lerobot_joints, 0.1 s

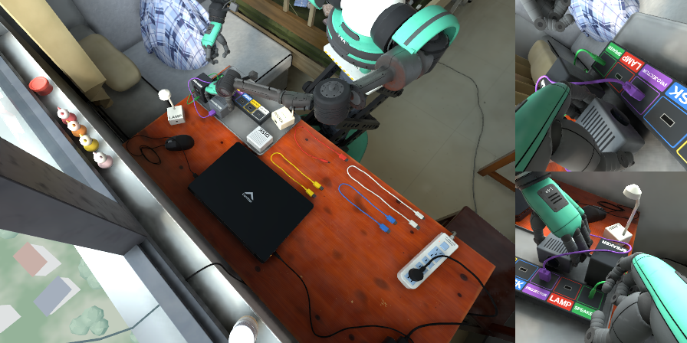R joints 5 59 10 116 80 -68 10, 465 -292 110, -9 36 -93, 97 25 0, 15, tips 17 26 106, 17 68 108, 6 44 74, -10 41 66, -21 39 59. L joints 94 4 -100 64 104 -44 -37, 541 -153 45, 12 3 -99, -3 100 3, 67, tips 30 -8 124, 19 -91 125, 3 -88 126, -14 -85 121, -28 -81 109. Torso joints 212. Base. Camera 734 517 878, -18 -37 -91, -87 50 -3
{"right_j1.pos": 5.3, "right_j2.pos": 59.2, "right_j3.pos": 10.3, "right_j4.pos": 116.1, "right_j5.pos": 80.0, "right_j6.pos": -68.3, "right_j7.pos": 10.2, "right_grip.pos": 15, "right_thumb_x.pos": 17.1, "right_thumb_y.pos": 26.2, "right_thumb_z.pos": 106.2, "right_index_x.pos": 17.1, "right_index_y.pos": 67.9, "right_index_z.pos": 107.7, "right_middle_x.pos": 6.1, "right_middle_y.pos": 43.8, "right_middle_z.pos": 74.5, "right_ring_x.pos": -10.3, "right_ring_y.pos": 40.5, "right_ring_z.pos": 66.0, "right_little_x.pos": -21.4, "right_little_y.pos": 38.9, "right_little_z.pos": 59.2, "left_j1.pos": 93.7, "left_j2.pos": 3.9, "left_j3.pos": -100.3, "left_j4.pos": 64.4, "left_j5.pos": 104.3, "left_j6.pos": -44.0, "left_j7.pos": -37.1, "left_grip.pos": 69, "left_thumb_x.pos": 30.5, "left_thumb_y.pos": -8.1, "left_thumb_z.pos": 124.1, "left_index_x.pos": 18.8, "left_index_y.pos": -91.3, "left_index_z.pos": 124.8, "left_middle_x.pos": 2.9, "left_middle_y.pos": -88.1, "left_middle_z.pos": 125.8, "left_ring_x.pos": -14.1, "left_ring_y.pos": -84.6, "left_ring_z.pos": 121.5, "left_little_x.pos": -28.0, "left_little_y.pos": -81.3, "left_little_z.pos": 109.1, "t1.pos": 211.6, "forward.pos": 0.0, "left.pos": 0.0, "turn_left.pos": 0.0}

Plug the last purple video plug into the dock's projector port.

{"right_j1.pos": 5.2, "right_j2.pos": 59.2, "right_j3.pos": 10.3, "right_j4.pos": 116.1, "right_j5.pos": 79.9, "right_j6.pos": -68.2, "right_j7.pos": 10.2, "right_grip.pos": 15, "right_thumb_x.pos": 17.0, "right_thumb_y.pos": 25.6, "right_thumb_z.pos": 106.8, "right_index_x.pos": 17.1, "right_index_y.pos": 67.6, "right_index_z.pos": 107.5, "right_middle_x.pos": 6.1, "right_middle_y.pos": 43.9, "right_middle_z.pos": 74.7, "right_ring_x.pos": -10.3, "right_ring_y.pos": 40.6, "right_ring_z.pos": 66.2, "right_little_x.pos": -21.1, "right_little_y.pos": 38.9, "right_little_z.pos": 59.2, "left_j1.pos": 93.0, "left_j2.pos": 4.0, "left_j3.pos": -100.5, "left_j4.pos": 64.2, "left_j5.pos": 104.0, "left_j6.pos": -43.6, "left_j7.pos": -37.4, "left_grip.pos": 54, "left_thumb_x.pos": 23.8, "left_thumb_y.pos": -70.8, "left_thumb_z.pos": 99.0, "left_index_x.pos": 19.9, "left_index_y.pos": -48.3, "left_index_z.pos": 116.8, "left_middle_x.pos": 4.5, "left_middle_y.pos": -64.1, "left_middle_z.pos": 120.7, "left_ring_x.pos": -12.2, "left_ring_y.pos": -76.1, "left_ring_z.pos": 120.6, "left_little_x.pos": -27.8, "left_little_y.pos": -78.1, "left_little_z.pos": 109.4, "t1.pos": 212.4, "forward.pos": 0.0, "left.pos": 0.0, "turn_left.pos": 0.0}
